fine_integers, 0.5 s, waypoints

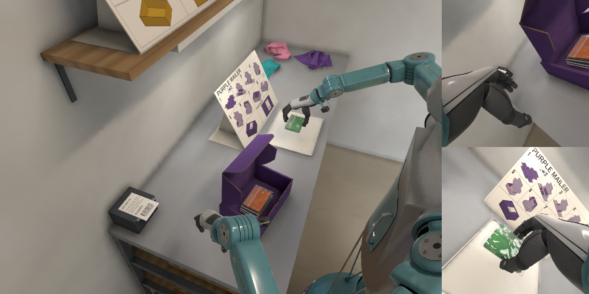R 512 -400 885, 2 0 -100, 100 7 2, 64, tips 15 8 125, 21 87 126, 4 87 125. L 517 264 932, 4 -1 -100, -94 34 -4, 70, tips 15 -5 124, 21 -89 125, 4 -89 125. Base. Camera 279 606 1667, 38 -62 -68, -86 -50 -2
51186,-40042,88520,21268,22867,227,6382,1525,824,12475,2110,8706,12552,404,8707,12508,51747,26357,93230,-17910,25523,-476,6973,1502,-453,12426,2097,-8908,12517,422,-8945,12514,0,0,0

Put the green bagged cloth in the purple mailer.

45501,-29122,89130,20759,23438,279,6214,1513,958,12479,2115,8649,12554,403,8715,12507,51745,26378,93212,-17908,25519,-478,6962,1514,-417,12424,2094,-8843,12521,419,-8924,12512,0,10,3
